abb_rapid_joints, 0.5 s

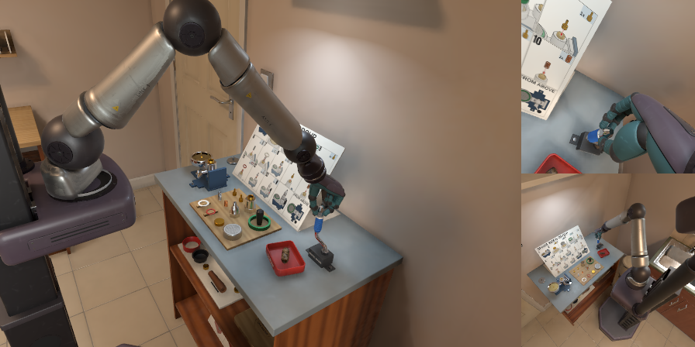R joints 38 47 15 92 -3 10 -16, 592 -229 155, -6 2 -100, 98 -21 -6, 11, tips 14 32 124, 24 57 125, 6 60 125, -10 42 58, -22 41 52. Torso joints 833. Base. Camera -30 -757 713, 53 69 -49, 81 -58 6
MoveAbsJ [38.2,47.0,15.0,92.5,-2.7,9.5,-16.0], vmax, fine, tool0;
g_MoveTo 11.4;
Set_thumb [14.4,32.4,123.7];
Set_index [23.6,57.4,124.8];
Set_middle [5.9,60.3,125.3];
Set_ring [-9.9,41.9,57.8];
Set_little [-21.6,40.9,52.3];
Set_torso [833.1];
Set_base [0.0,0.0,0.0];

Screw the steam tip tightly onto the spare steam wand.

MoveAbsJ [-6.4,52.7,-34.4,90.0,0.7,21.1,53.1], vmax, fine, tool0;
g_MoveTo 0.0;
Set_thumb [14.7,39.1,122.0];
Set_index [23.2,55.8,124.4];
Set_middle [5.7,56.6,124.4];
Set_ring [-10.1,42.0,58.3];
Set_little [-21.4,40.9,52.7];
Set_base [-0.3,0.0,0.0];
